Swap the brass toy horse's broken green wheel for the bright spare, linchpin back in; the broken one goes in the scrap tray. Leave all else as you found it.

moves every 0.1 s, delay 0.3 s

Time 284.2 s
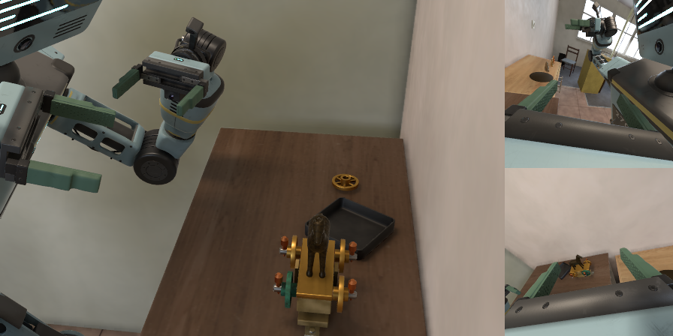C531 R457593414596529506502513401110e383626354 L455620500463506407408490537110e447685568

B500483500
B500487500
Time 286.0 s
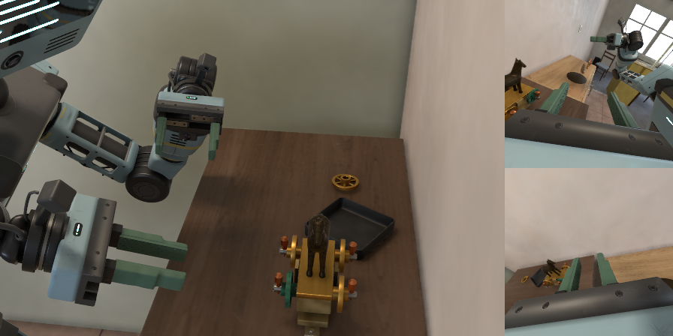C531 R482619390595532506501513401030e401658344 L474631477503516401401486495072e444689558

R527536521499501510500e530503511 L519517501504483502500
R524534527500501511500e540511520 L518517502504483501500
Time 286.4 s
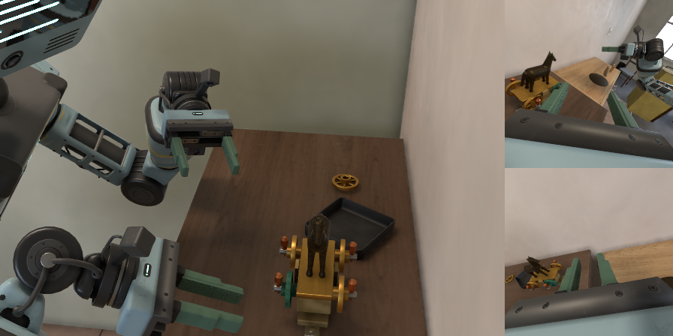C531 R496636393591541504499512401030e405661346 L484639476529523407407485467072e441692558

R509523546498502516500e553505540 L515516507505482501500
R504519548498502517500e549496540 L514516509505482501500
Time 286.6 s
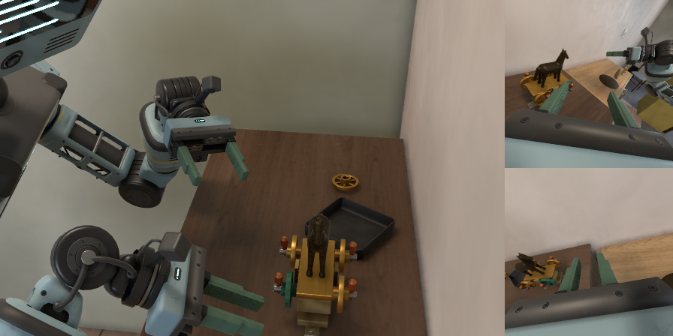C531 R502644399588548503497512401030e414664350 L488642476541525412412485455072e440693558

R500516550498502518500e545482536 L513517510504482501500
R497512550498502518500e540472532 L511517511504482501500
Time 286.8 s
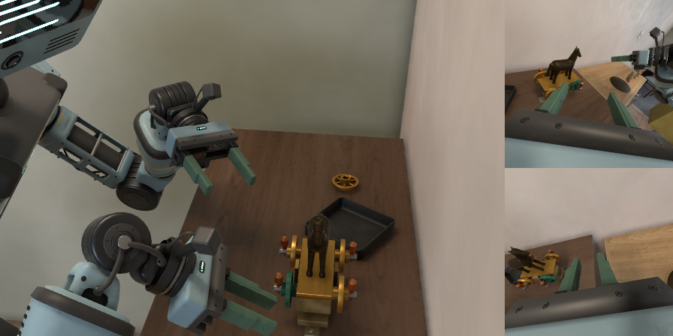C531 R505651408581558501494510401030e426666357 L491646477552528419419486443072e439695557

R495508544498501516500e532472528 L509515512504484501500
R494506538499501513500e525475526 L507512511504487501500e499501502
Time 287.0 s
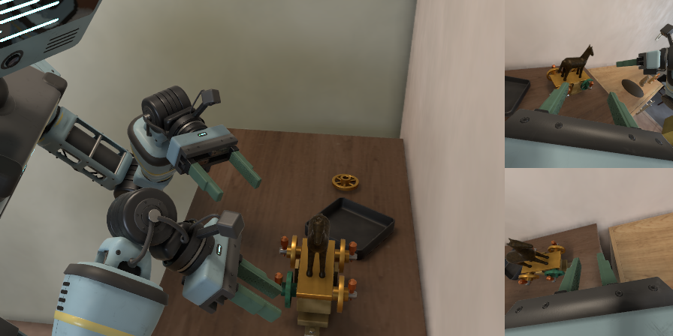C531 R506655418573568499491508401030e437666366 L494650479562532428428488432072e438696556

R494505534499501512500e520477524 L505511509503488501500e516479534
R494504529499501510500e516479521 L504511509503488501500e531449563
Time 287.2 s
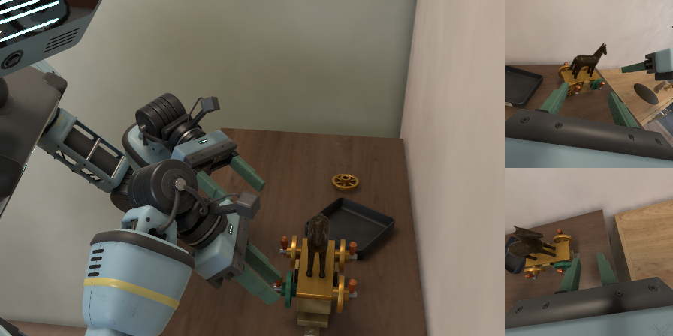C531 R506658429563577497489505401030e446659374 L497654481571534438438490423072e436697554

R495503525500501509500e512481518 L505512513503488501500e534429564
R496502520500501507500e509484515 L505513515503487501500e529424548
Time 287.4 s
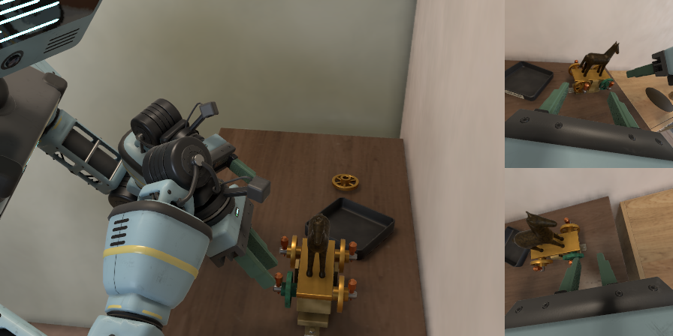C531 R505659438555583495487503401030e452654379 L498657484576537447446491416072e436698555

R498501511500500504500e505491509 L505515518504485502500e524425530
L505515521504484502500e517438514
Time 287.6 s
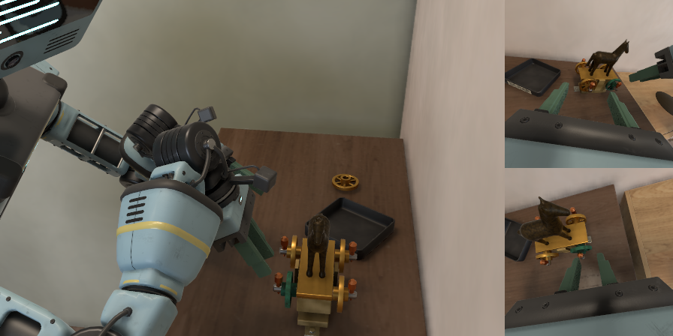C531 R504660444548588494486501401030e455649384 L499659485581538455454493411072e443687568

L503514520503486502500e510461502
L501511516503488502500e506481498
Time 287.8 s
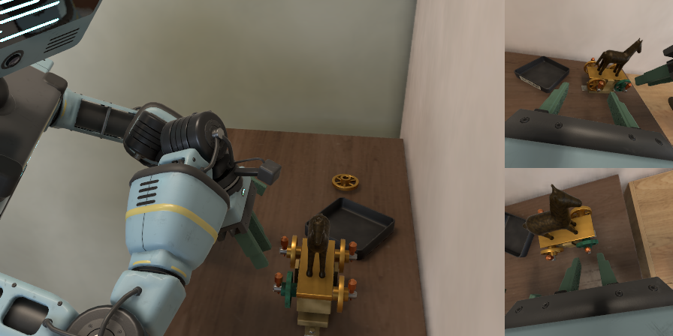C531 R503661449543590493485500401030e457645388 L500661488585539464463495407072e449671579

L501507509502493501500e503492498
Le501497499
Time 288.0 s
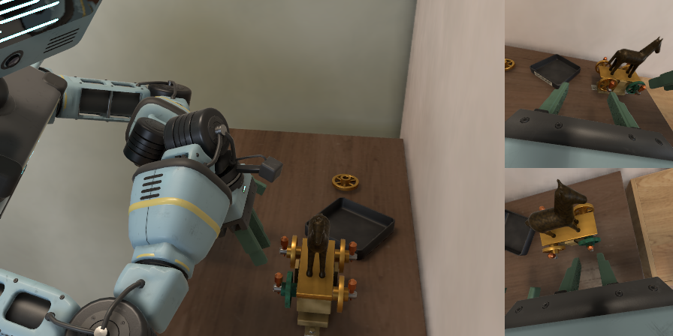C531 R503661450542591494485500401030e458644388 L501665493588540476474498403072e453657582

hold
hold
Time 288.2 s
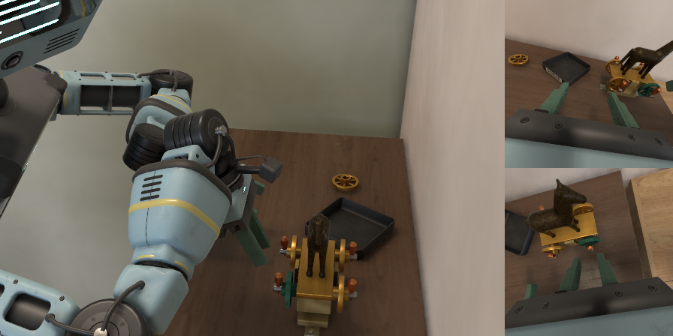C531 R503661450542591494485500401030e458645388 L502667497590542485484500401072e454652582

hold
hold
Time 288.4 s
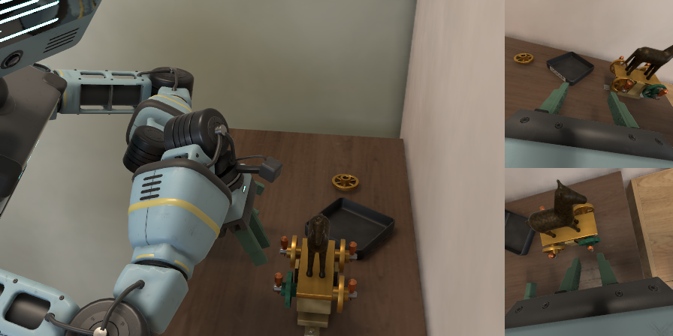C531 R503661450542591494486500401030e458645388 L502668497590542487486500401072e455652581

L499500499
L499500498
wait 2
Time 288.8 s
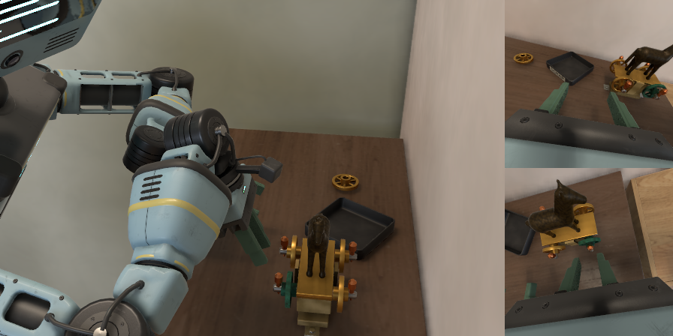C531 R503661450542591494486500401030e458645388 L502668497590542487485500401072e455652581

hold
R501503500
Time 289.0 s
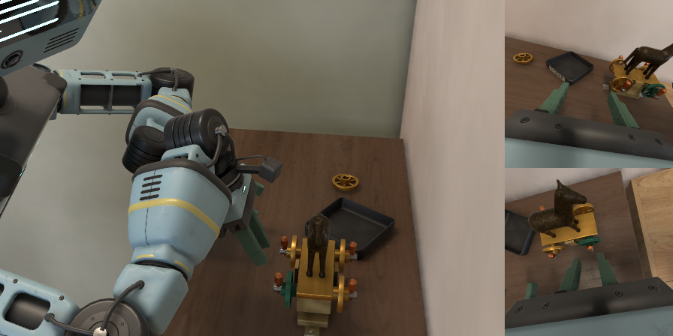C531 R503661450542591494486500401030e458645388 L502668497590542487485500401072e455652581

R504508499e499498497
R507514497500501500500e498495494
R509518496e496495490
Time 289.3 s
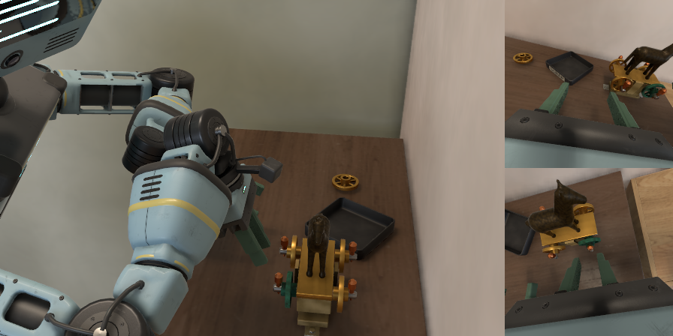C531 R503661450542591494486500401030e458645388 L502668497590542487485500401072e455652581

R509519497e497496493
R508518498e498499496
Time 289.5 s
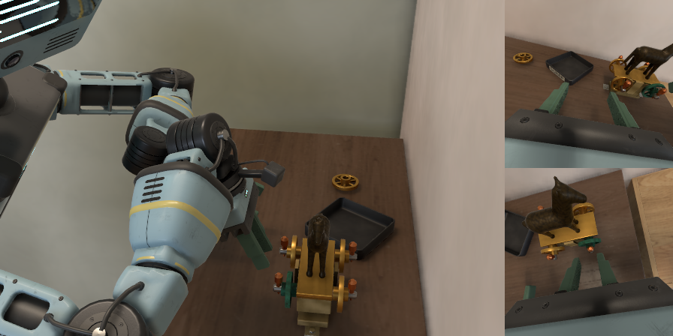C531 R504663450542591494485500401030e457644388 L502668497590542487485500401072e455652581

R506513499
R504508499500500500500
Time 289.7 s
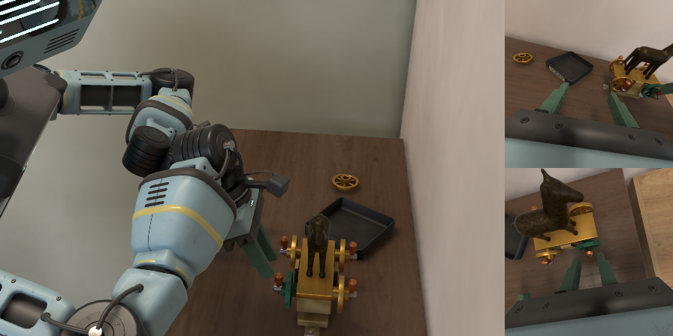C531 R506667449542591494485500401030e457643386 L502668497590542487485500401072e455652581

R501505499
R500502500
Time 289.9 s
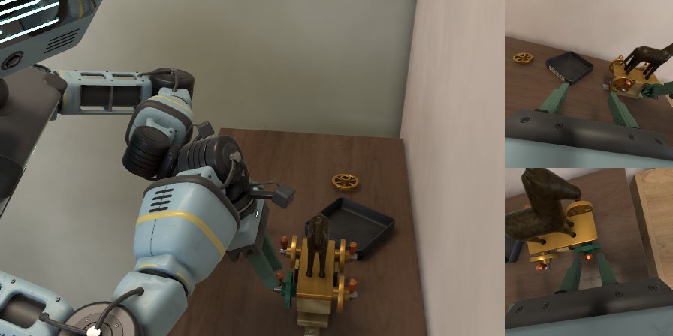C531 R508671448542591493485500401030e456643385 L502668497590542487485500401072e455652581

hold
R500500501500500500476
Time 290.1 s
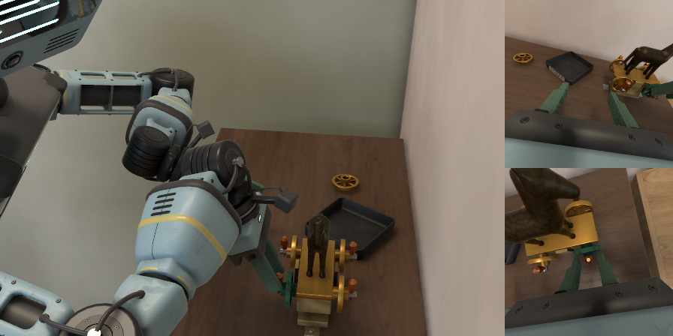C531 R508672448542591493485500401030e456644384 L502668497590542487485500401072e455652581

hold
hold
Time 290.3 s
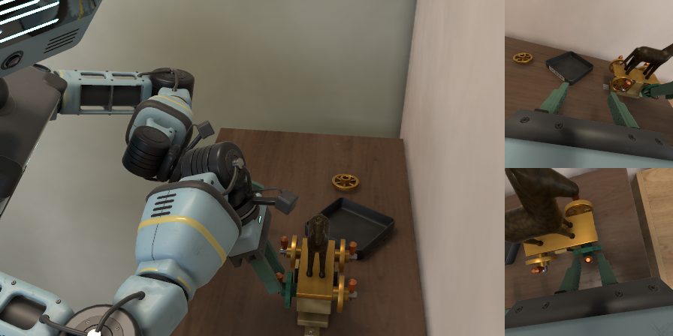C531 R508673448542591493484500401030e456644384 L502668497590542487485500401072e455652581

hold
R500499500
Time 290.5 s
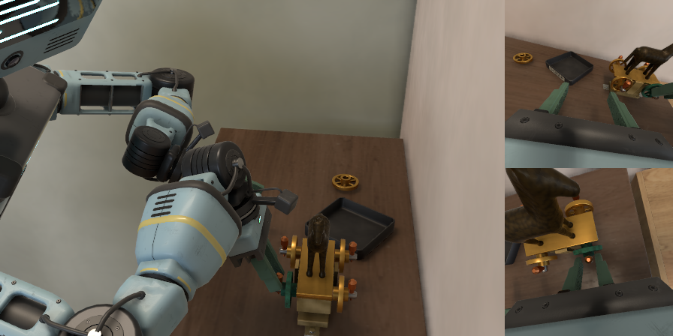C531 R508673448542591493484500401016e456644384 L502668497590542487485500401072e455652581

R500497500
R500494500
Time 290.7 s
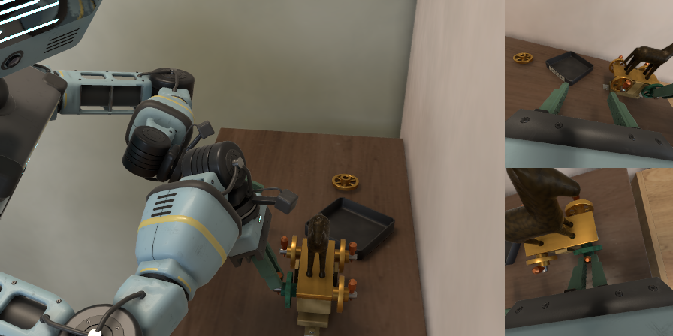C531 R508673448542591493484500401011e456644385 L502668497590542487485500401072e455652581

R500489500
R500483499
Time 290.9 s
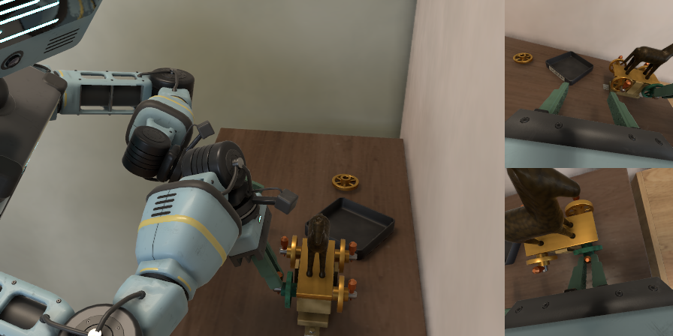C531 R508673448542591493484500401011e456644384 L502668497590542487485500401072e455652581

R500477499e501482500
R500473498e500475498 L500500499
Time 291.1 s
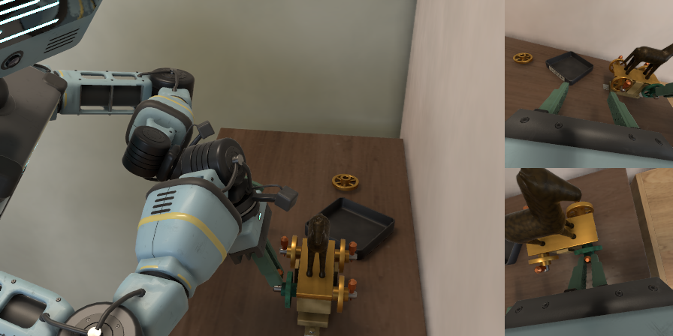C531 R508671448542591493484500401011e456643385 L502668497590542487485500401072e455652581

R498473490e495469491 L500501495501500500500
R497475480e490474483 L500502488502500500500e506495486
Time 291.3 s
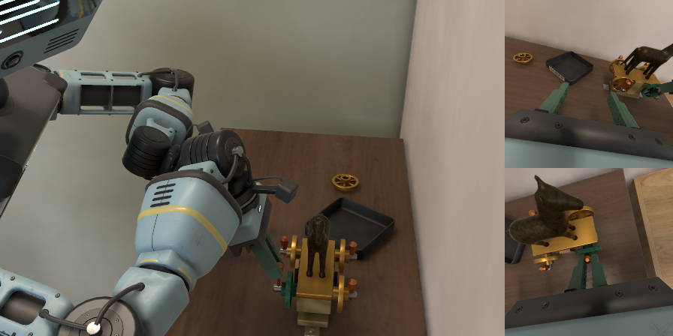C531 R508667448542591493484500401011e457642385 L502668497590542487485500401072e455652581

R496476467 L501503476504500499500e511492474
R494480459 L501505466505500499500e515486462
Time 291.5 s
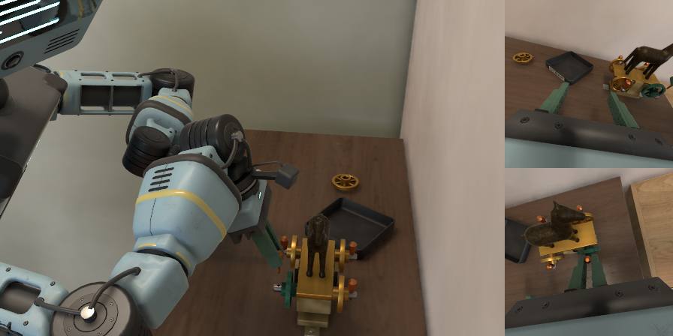C531 R508661447542591493484500401011e457636385 L502668496590542487485500401072e455652581

R494482459 L501506459506500500500e516474454
R495486467 L501506456507500499500e513467447
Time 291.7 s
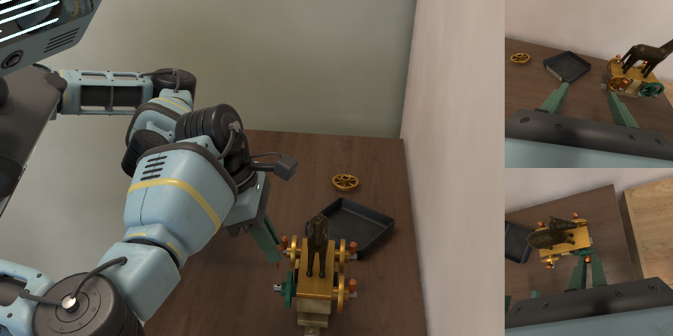C531 R507655442542591494485500401011e454630381 L502668493590542488485502401072e456651578

R497492482 L502506456507500499500e508464444
L502507456507500499500e503465444
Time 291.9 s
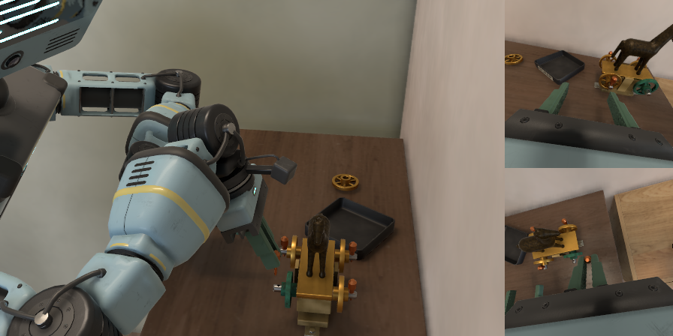C531 R506651432542591494484500401011e450629375 L502670484590542489485507401072e459648570

L501507457507500499500e497468443
L501506458506500499500e493477447
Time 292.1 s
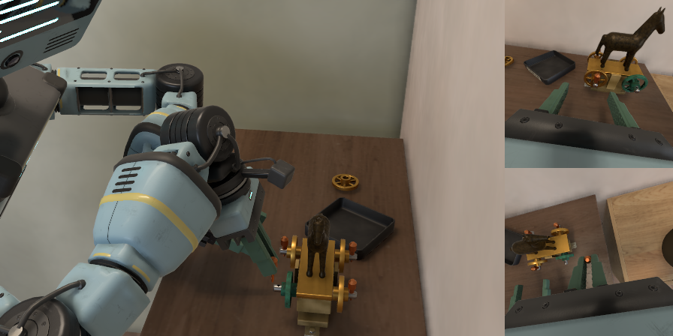C531 R505648427542591494485500401011e446628370 L502671477590542491485511402072e462641558

L501504464505500500500e492491458
L500504472504500500500
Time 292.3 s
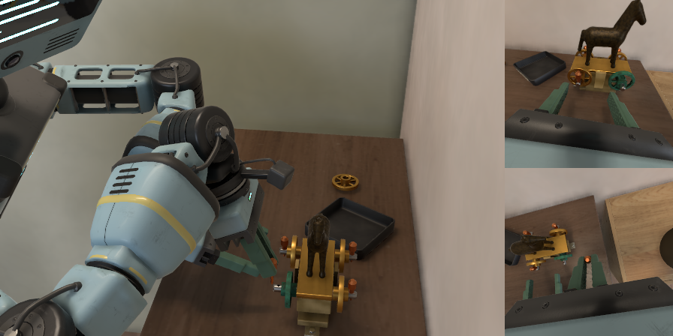C531 R505648426542591494485500401011e446628369 L503672467591541494486516402072e463633546

L500502485502501500500
hold
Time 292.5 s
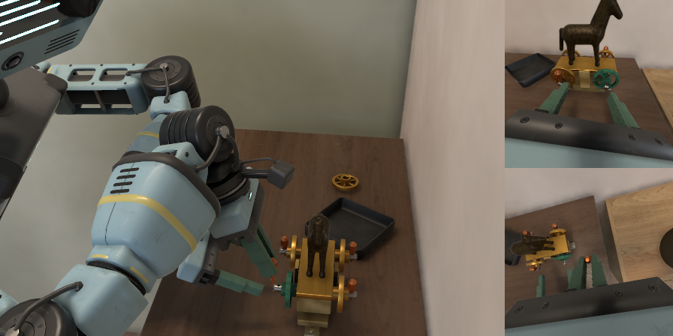C531 R505648426542591494484500401011e446628369 L503674458591540496486521403072e461628533

L500499500
L500499500500500500500
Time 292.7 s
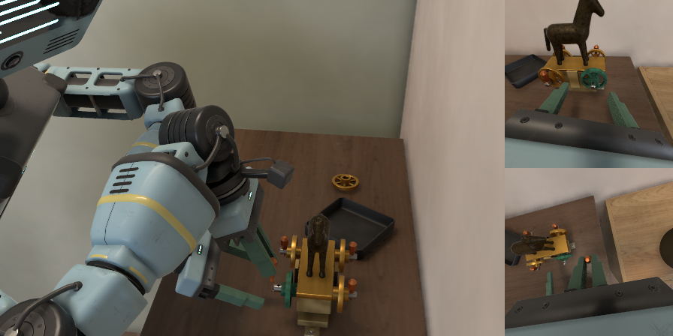C531 R505648426542591494484500401011e446628369 L503674451591540497486524404072e460628526

hold
hold
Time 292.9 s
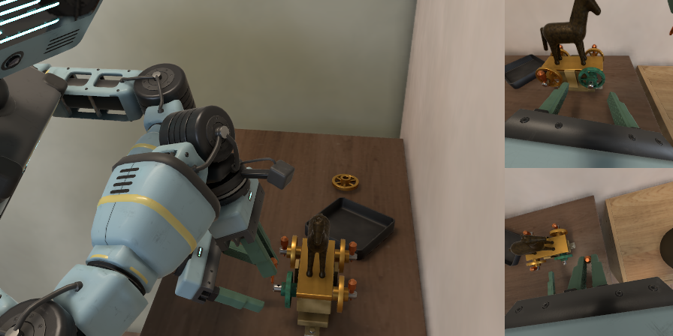C531 R505648426542591494484500401011e446628369 L503675450591541497486525404072e459628525

L502502499
L506503499
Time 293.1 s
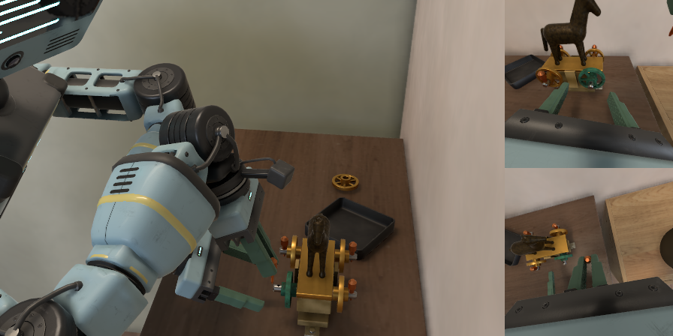C531 R505648426542591494484500401011e446628369 L503675450591541497486525404072e459628525

L510504498501500500500
L513505498
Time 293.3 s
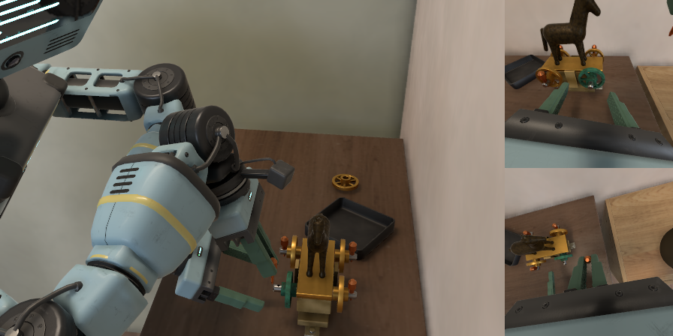C531 R505648426542591494484500401011e446628369 L503675450591541497486525404072e459628525

L515504497
L515502498
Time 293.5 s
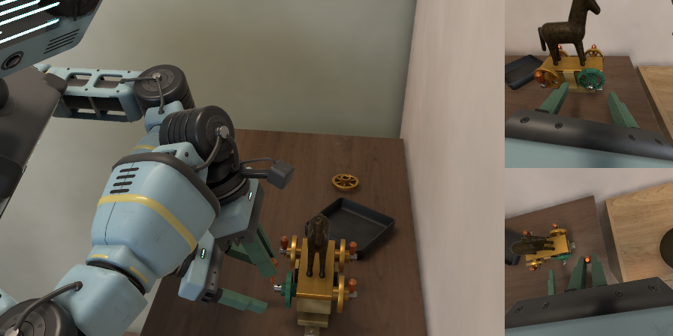C531 R505648426542591494484500401011e446628369 L505675450591541497486525404072e459629525

L511501498
L507500499e500504498
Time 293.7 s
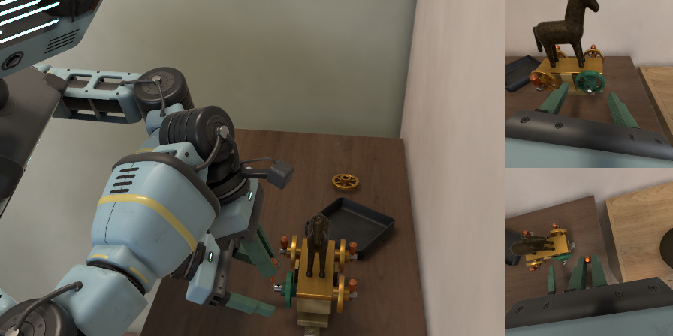C531 R505648426542591494484500401011e446628369 L508677449591541498486526405072e459630524

Le501506500
hold
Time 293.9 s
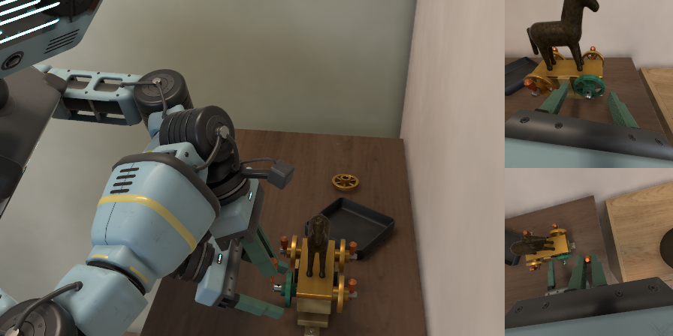C531 R505648426542591494484500401011e446628369 L511677448591541498486526405072e459631523

hold
L501499500500500500475
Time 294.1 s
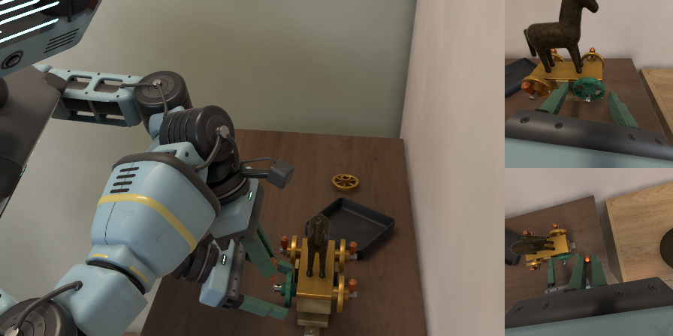C531 R505648426542591494484500401011e446627369 L512677448591541498486526404072e459631523

hold
hold
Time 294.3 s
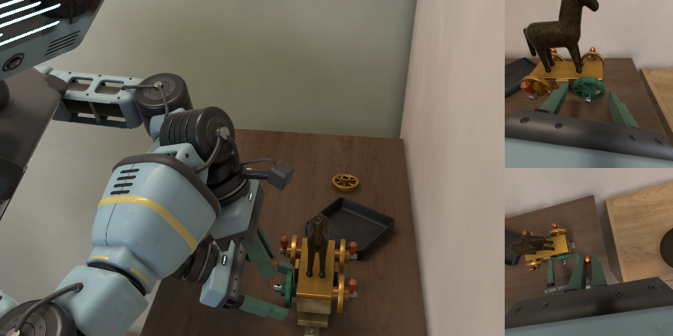C531 R505648426542591494484500401011e446628369 L512677448591541498486526405072e459633524

hold
L499500500
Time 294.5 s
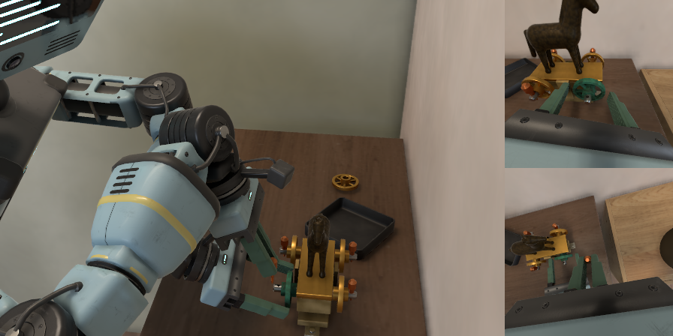C531 R505648426542591494484500401011e446628369 L512677448591541498486526405064e459632524

L496500500
L492499500
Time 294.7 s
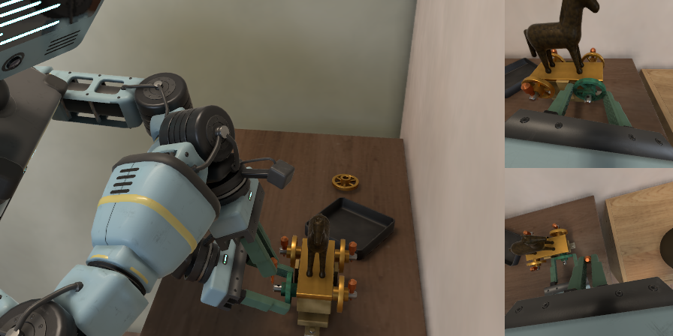C531 R505648426542591494484500401011e446628369 L512677448591541498486526405056e459632524

L487499501
L482499502
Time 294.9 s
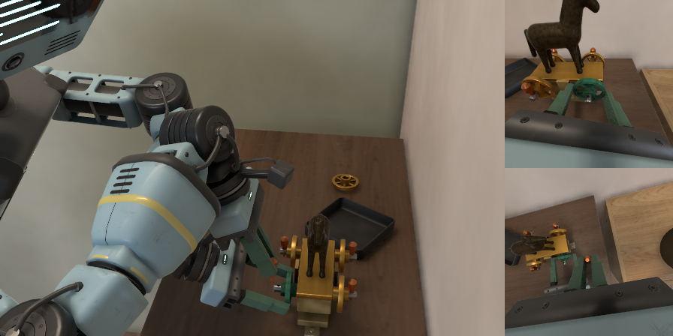C531 R505648426542591494484500401011e446628369 L512677448591541498486526405056e459632524

L479499503
L478499503
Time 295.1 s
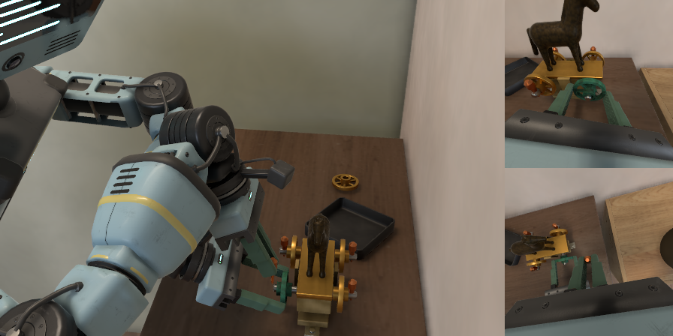C531 R505648426542591494484500401011e446628369 L510677449591541498486526405056e460632524

L479497505501500500500
L482492508502500502500
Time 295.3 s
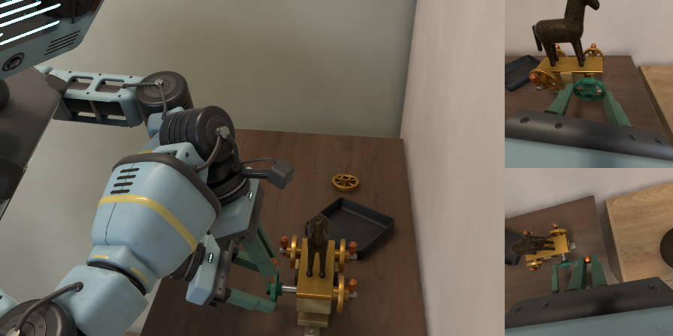C531 R505648426542591494484500401011e446628369 L506677449591541498486526405056e460632524

L487483515503502504500
L491473522504504506500
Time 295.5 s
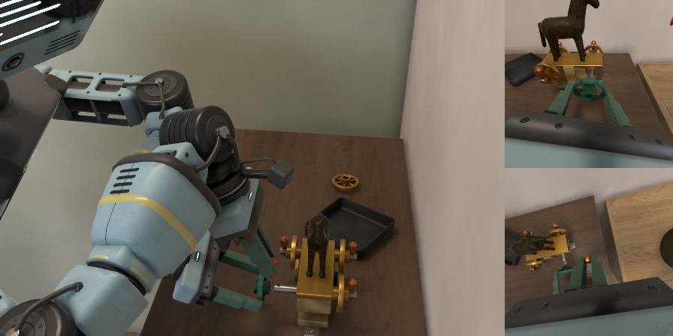C531 R505648426542591494484500401011e446628369 L502677450591541497486526405056e460632525

Re500499500 L497467529506505509500e502470536
L503466534508506511500
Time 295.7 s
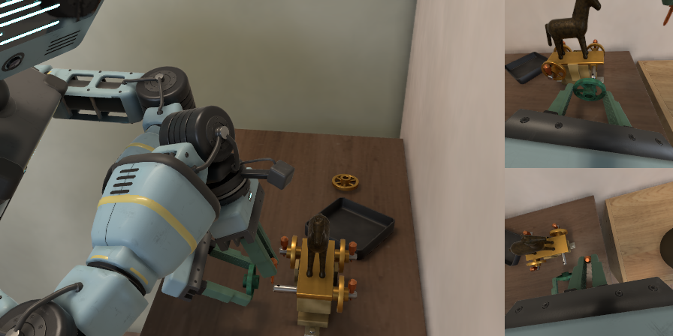C531 R505648426542591494484500401011e446628369 L497674452590543497484528405056e460630526

L509469537509507512500
L514474540509507512500
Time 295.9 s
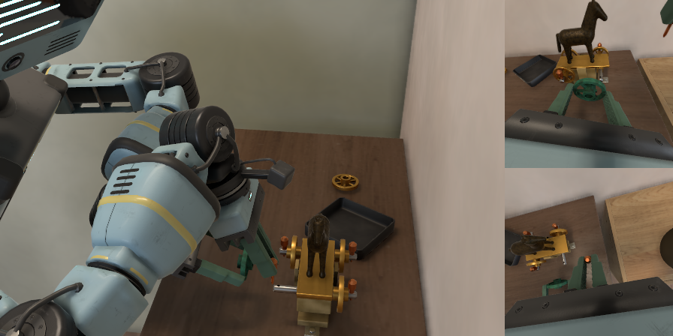C531 R505648426542591494484500401011e446628369 L495668458588548496479530407056e461626532

L520480541509507513500
L525489540509508513500
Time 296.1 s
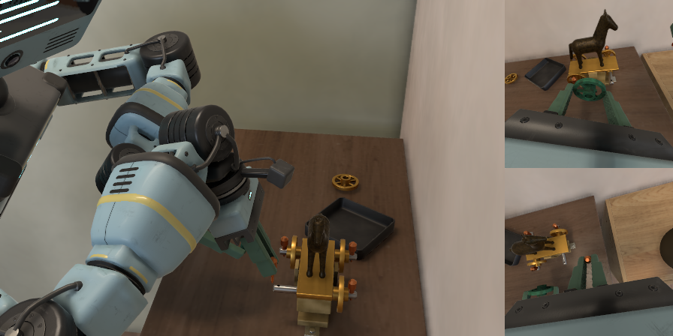C531 R505648426542591494484500401011e446628369 L497660465583555495472534410056e461619541

L531498538509508513500
L534506535509507512500
